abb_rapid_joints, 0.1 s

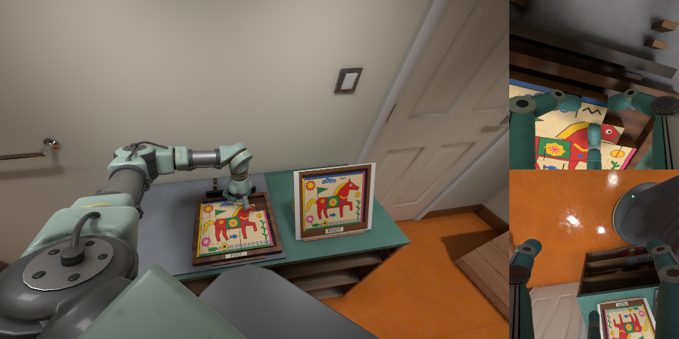R joints 115 85 -83 136 -120 142 90, 266 -383 1098, 0 0 -100, 0 100 0, 142, tips 0 -82 147, 71 41 147, -71 41 147. L joints 62 56 -79 98 -137 96 9, 470 337 805, 0 0 -100, 100 -8 0, 37, tips 0 27 133, 23 -13 132, -23 -13 132. Torso joints 377. Base. Camera 95 43 1418, 63 39 -68, 52 -85 0
T_ROB_R: MoveAbsJ [114.8,85.2,-83.3,135.8,-120.2,141.7,90.1], vmax, fine, tool0;
T_ROB_R: g_MoveTo 142.1;
T_ROB_R: Set_thumb [0.0,-81.8,146.7];
T_ROB_R: Set_index [70.7,40.8,146.7];
T_ROB_R: Set_middle [-70.7,40.8,146.7];
T_ROB_L: MoveAbsJ [62.2,55.5,-78.9,98.4,-136.5,96.3,9.1], vmax, fine, tool0;
T_ROB_L: g_MoveTo 37.1;
T_ROB_L: Set_thumb [0.0,27.2,132.8];
T_ROB_L: Set_index [22.6,-13.0,132.4];
T_ROB_L: Set_middle [-22.9,-13.1,132.3];
Set_torso [376.8];
Set_base [0.0,0.0,0.0];

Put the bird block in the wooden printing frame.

T_ROB_L: MoveAbsJ [62.1,55.5,-78.8,98.4,-136.5,96.2,9.1], vmax, fine, tool0;
T_ROB_L: g_MoveTo 21.8;
T_ROB_L: Set_thumb [0.0,26.2,132.8];
T_ROB_L: Set_index [21.6,-12.0,132.4];
T_ROB_L: Set_middle [-21.9,-12.1,132.3];
Set_base [0.0,-0.1,0.0];
